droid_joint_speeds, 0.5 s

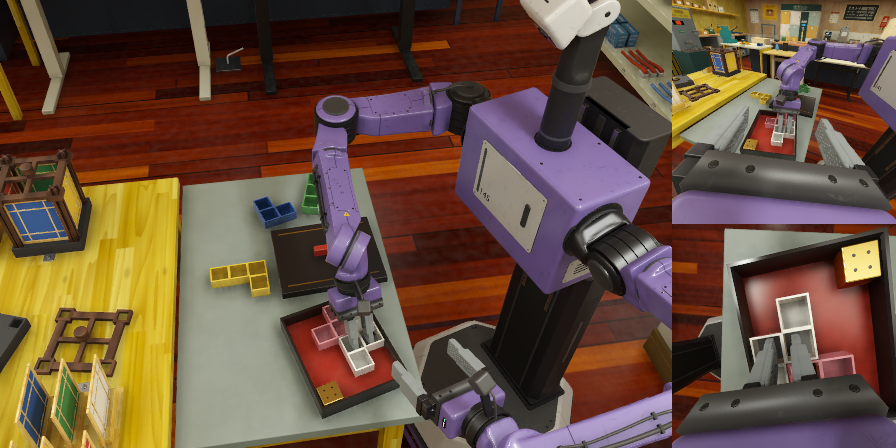R joints 90 22 82 96 74 74 -37, 473 52 34, 1 34 -94, 100 -3 0, 22. L joints 161 66 6 100 39 -85 93, 471 262 254, 7 -98 -19, -99 -4 -12, 94. Torso joints 681. Base. Camera 818 673 1090, -30 -63 -72, -90 43 0

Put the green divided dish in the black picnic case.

[0.16, 0.10, 0.04, 0.12, 0.06, 0.17, -0.01, 0.76, 0.00, 0.00, 0.00, 0.00, 0.00, 0.00, 0.00, 0.00, 0.000, 0.000, 0.000, 0.000]
